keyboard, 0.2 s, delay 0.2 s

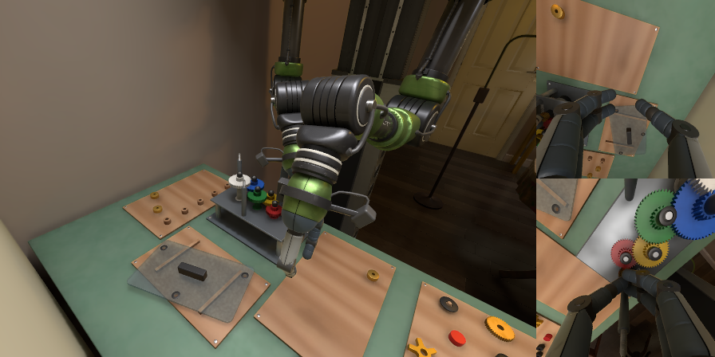R 72 354 463, -1 100 0, -17 0 99, 0, tips 0 -5 144, 12 4 146, -12 4 146. L 63 307 260, 0 100 0, -46 0 -89, 26, tips 0 22 145, 12 -21 147, -12 -21 147. Base. Camera 459, 3 53 85, 100 -6 0

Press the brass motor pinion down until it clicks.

R> r1 s1 thumb 0 -1 1 index 0 2 0 middle 0 1 1
